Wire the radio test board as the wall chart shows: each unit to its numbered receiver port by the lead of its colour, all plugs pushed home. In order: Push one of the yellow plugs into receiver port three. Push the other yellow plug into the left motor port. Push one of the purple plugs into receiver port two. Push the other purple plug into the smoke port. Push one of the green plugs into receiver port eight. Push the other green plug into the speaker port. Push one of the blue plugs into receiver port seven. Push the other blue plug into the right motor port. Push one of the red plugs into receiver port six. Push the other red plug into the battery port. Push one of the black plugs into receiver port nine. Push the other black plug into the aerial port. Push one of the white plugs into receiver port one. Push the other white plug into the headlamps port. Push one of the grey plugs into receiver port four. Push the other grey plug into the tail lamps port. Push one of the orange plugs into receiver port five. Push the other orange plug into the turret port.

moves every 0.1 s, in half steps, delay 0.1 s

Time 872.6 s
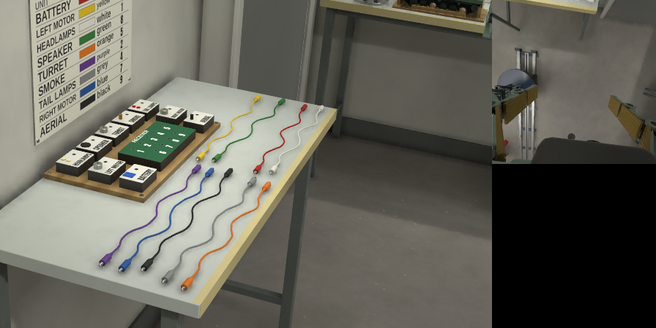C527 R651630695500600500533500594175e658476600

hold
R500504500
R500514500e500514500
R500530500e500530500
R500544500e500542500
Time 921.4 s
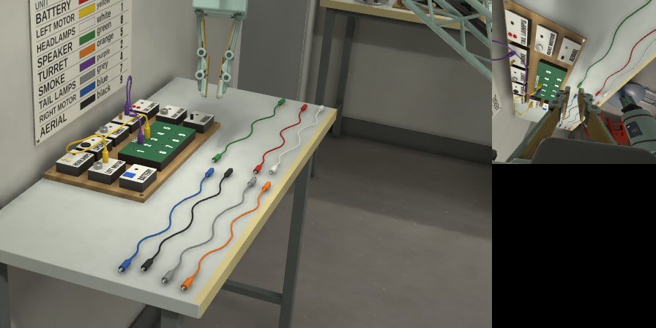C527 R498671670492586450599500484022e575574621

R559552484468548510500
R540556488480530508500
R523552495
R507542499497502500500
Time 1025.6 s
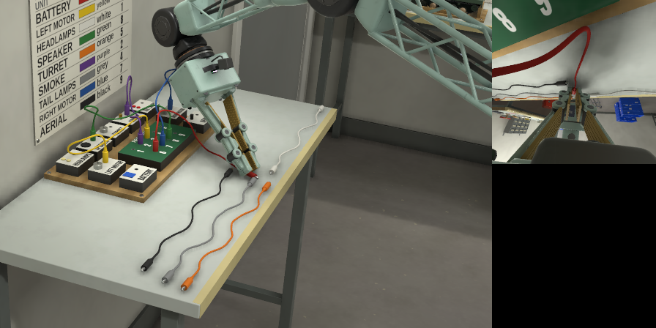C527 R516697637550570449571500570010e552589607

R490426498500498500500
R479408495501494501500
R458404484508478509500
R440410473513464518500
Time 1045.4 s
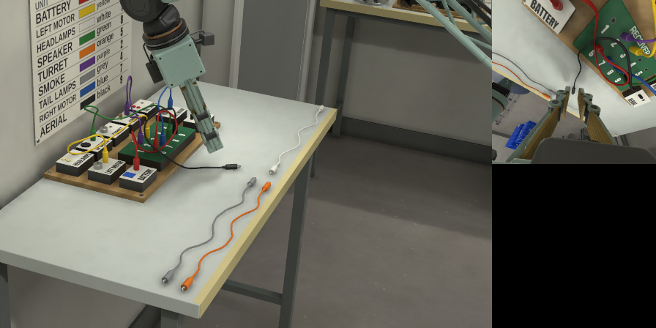C527 R496685638540591511473500596022e550550575

hold
hold
R507500502503500492500
R514504504507500480500
R518516505510498469500
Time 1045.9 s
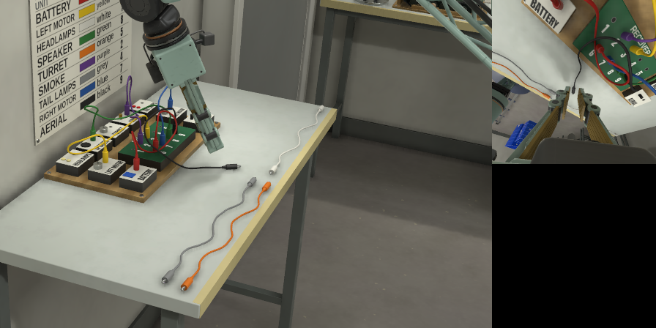C527 R497685639543590512473500596022e547552574

R524524505512498462500
R525532507513498458500
R524536505513498455500
R517540504513498461500
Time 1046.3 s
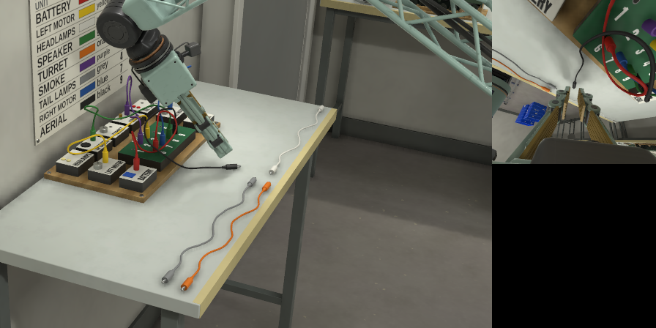C527 R502689640563575519472500596022e536570574

R513540502510500469500
R506530500507500480500
R503524500503498492477
R501512499
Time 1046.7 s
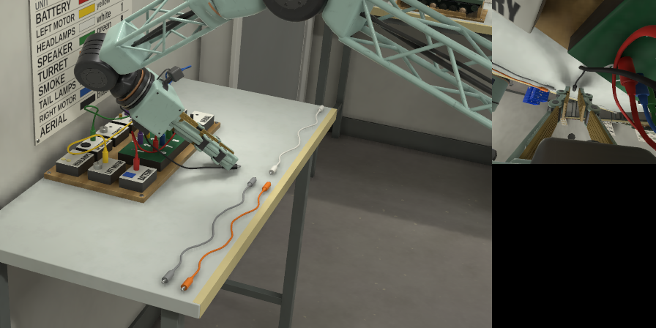C527 R503697640575562522472500596022e530585574

hold
hold
hold
hold
R500480500
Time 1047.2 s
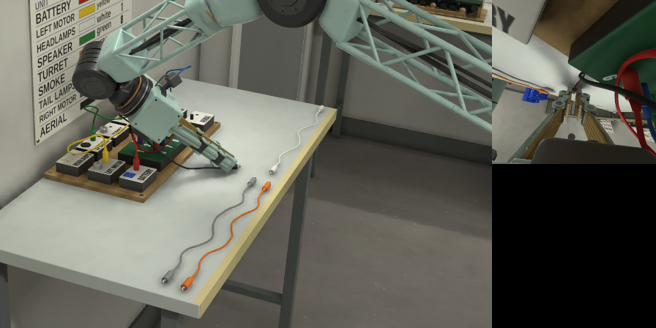C527 R504698640575562523471500596010e530585573

R500454503
R495422510
R491406519498502504500
R483398537493502520500
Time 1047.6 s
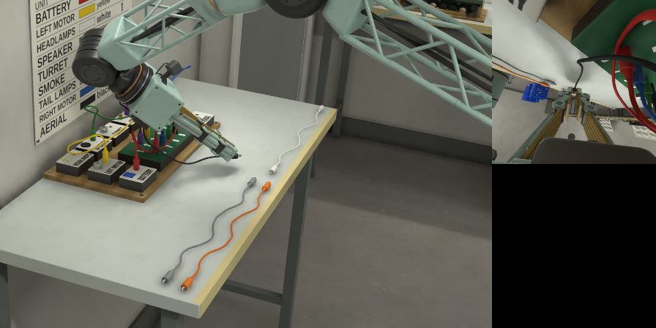C527 R503686641574563523470499596010e533577573

R477400558488500535500
R477416572482498552500
R478440580478498566500
R481462580478498574500
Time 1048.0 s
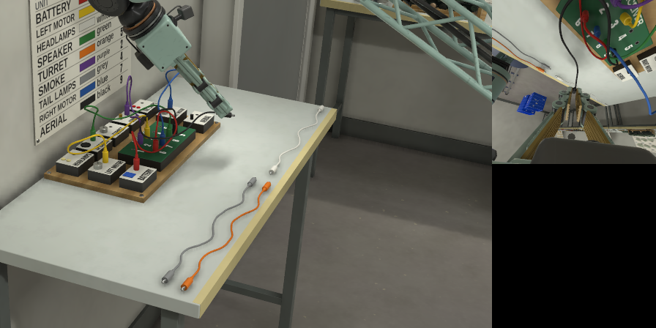C527 R498667654556581517470501595010e548558581

R481476580478496577500
R482484581478496577500
R485490581476498578500
R488496576477498575500
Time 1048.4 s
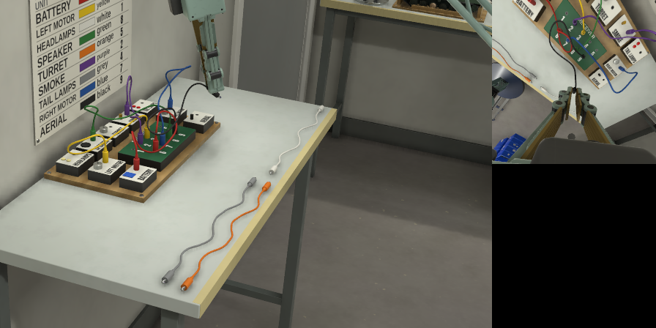C527 R494663670510599502468501595010e571542594

R489504572478498571500
R491514568480500567500
R493522566479500563500
R494536559480500559500
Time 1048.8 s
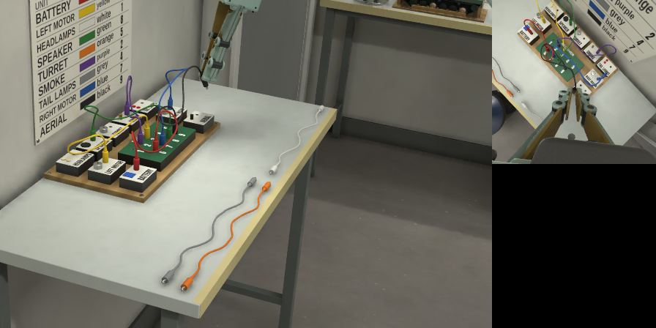C527 R492663682471595488466501594010e585541606

R496552549483498553500
R498560534488500540500
R499560517493502522500
R500546503
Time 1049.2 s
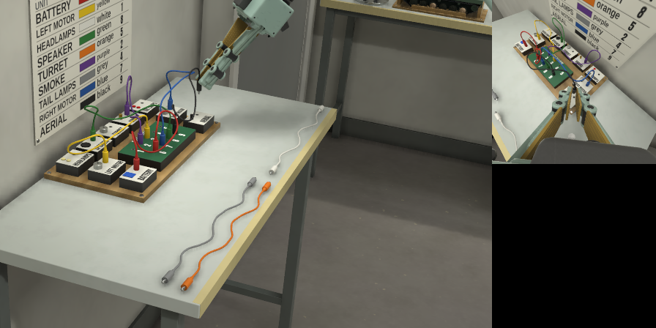C527 R491673693441578477464500593010e595553622

R500530500
R503514500
hold
hold
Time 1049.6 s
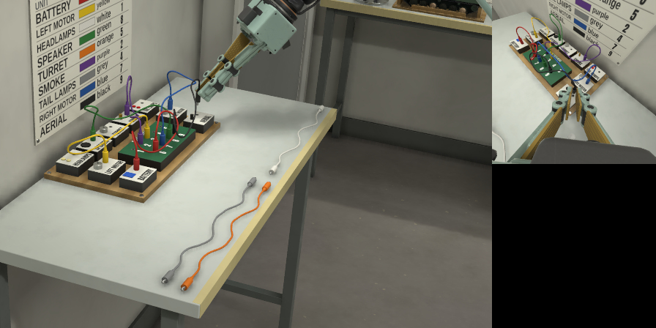C527 R491679693438575477465500594010e595557624

R500502500
hold
hold
hold
R499508499
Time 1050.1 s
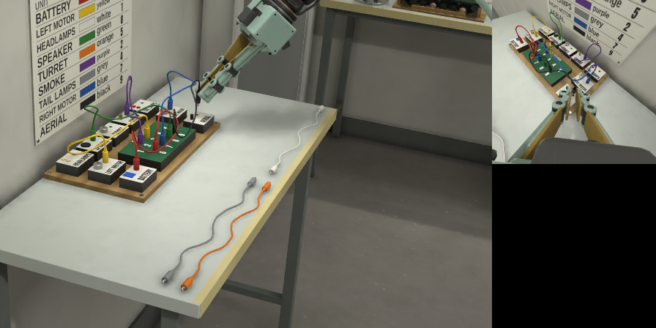C527 R491680693439576477465500594010e595557624

R499518499
R499522499499500501500
R500520500
R500516500
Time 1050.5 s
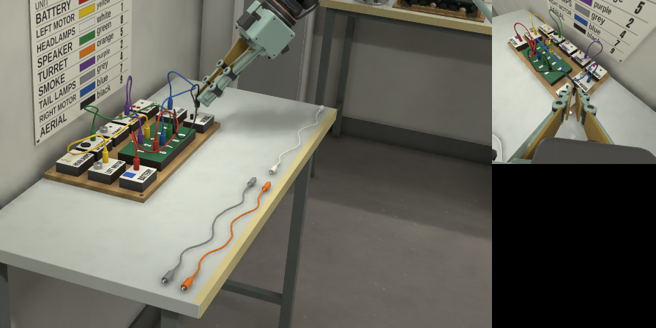C527 R491683693438575477465500594010e594559625

R500514500
R500514500
R500514500
R501518499
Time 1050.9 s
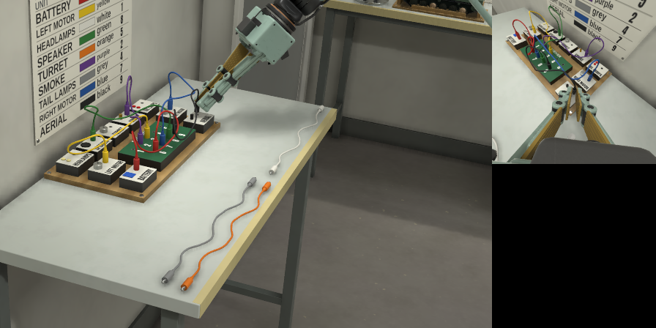C527 R491686693438575477465500594010e594560626

R501520499501500499500
R500522500
R499522499
R499516499
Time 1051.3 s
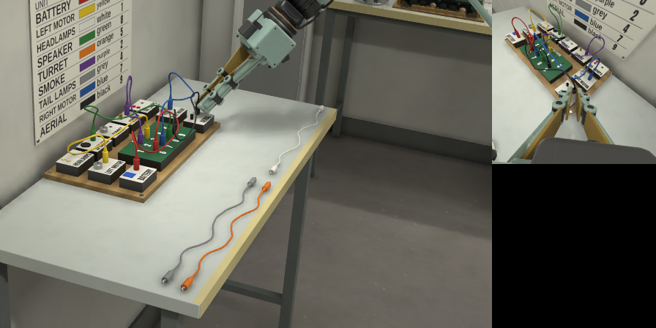C527 R491688693437575477465499594010e594561627

hold
R500506497
R499498499
hold
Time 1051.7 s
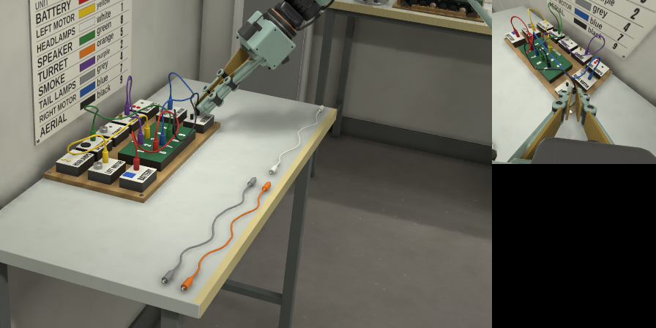C527 R491688693438575477465500594010e594561626

hold
R501498499
hold
R500498500500500500510
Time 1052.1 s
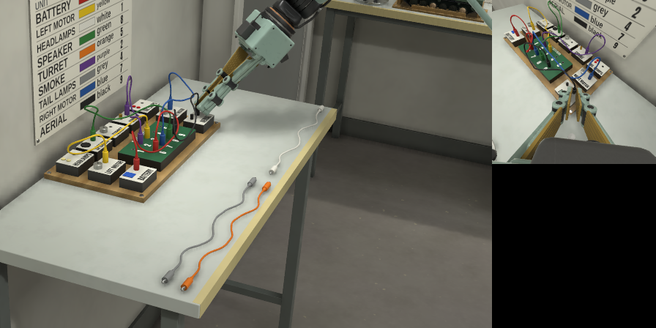C527 R491688693438575478465499594010e594561626

R500498500499498499508
hold
hold
hold
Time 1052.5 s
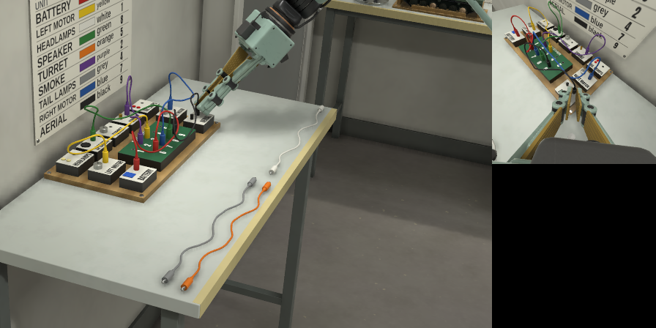C527 R491688693439576477465500594010e594561626

hold
hold
hold
R503498500
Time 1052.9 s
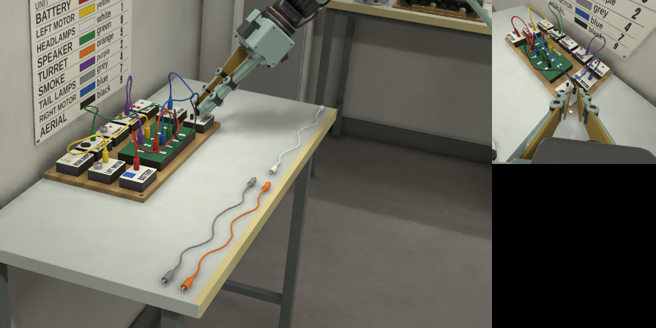C527 R491687693439575477465500594018e594561626

R511482503
R524462508
R540438515
R551424521502498496500
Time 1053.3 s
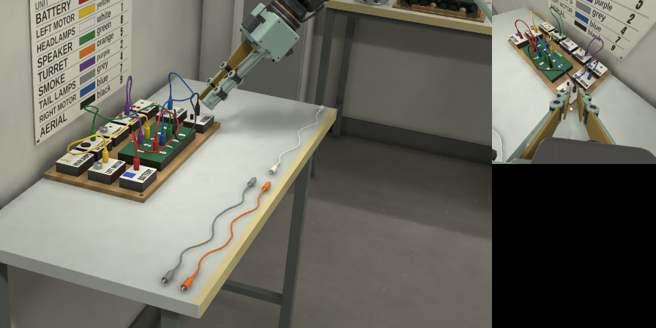C527 R495682694438575477465500594018e596559626

R560416524508486482500
R564422526514474465504
R567442529521468451500
R568464530527466446500
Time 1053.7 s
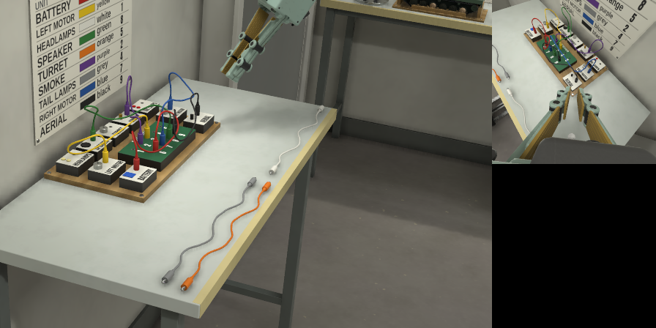C527 R510664700457588478452499588022e599550622

R568484527532464446500
R570494526538462447500
R570496526542462448500
R571498525545462451500
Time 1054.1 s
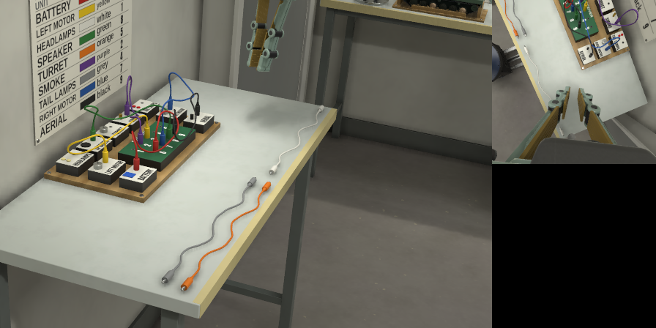C527 R525662706494600495430499572022e592546615

R575504523549462456500
R574508522552464459500
R566514519548468464500
R557520515542472472500
